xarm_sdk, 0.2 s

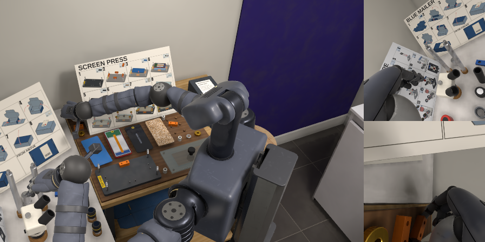R 776 -204 25, 14 -58 -80, 97 24 0, 23, tips 13 18 124, 15 68 125, 6 44 72, -10 40 64, -21 39 57. L 399 311 321, 0 0 -100, -100 0 0, 96, tips 15 12 123, 21 -106 124, 4 -106 125, -13 -107 122, -28 -104 102. Base. Camera -187 811 1311, 30 -67 -68, -88 -47 7
right.set_servo_cartesian([776.0, -204.4, 24.5, 180.0, 36.6, 103.9])
right.set_gripper_position(202)
right.move_thumb(12.7, 18.2, 124.1)
right.move_index(15.4, 68.2, 125.0)
right.move_middle(6.0, 43.8, 71.8)
right.move_ring(-9.7, 39.9, 63.6)
right.move_little(-21.1, 39.0, 57.0)
left.set_servo_cartesian([398.9, 310.5, 321.1, -180.0, 0.0, -90.0])
left.set_gripper_position(850)
left.move_thumb(15.1, 12.0, 123.1)
left.move_index(21.1, -105.7, 124.2)
left.move_middle(4.0, -106.2, 125.3)
left.move_ring(-12.5, -106.9, 121.5)
left.move_little(-28.1, -104.4, 102.2)
base.move(0.0, 0.0, 0.0)

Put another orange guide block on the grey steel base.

right.set_servo_cartesian([776.9, -205.5, 30.4, 179.8, 36.5, 103.8])
right.set_gripper_position(69)
right.move_thumb(15.5, 33.6, 122.0)
right.move_index(16.7, 55.3, 122.1)
right.move_middle(6.0, 43.9, 68.8)
right.move_ring(-9.7, 39.9, 60.6)
right.move_little(-20.1, 40.0, 55.0)
left.set_servo_cartesian([399.8, 310.4, 320.8, -180.0, 0.0, -90.0])
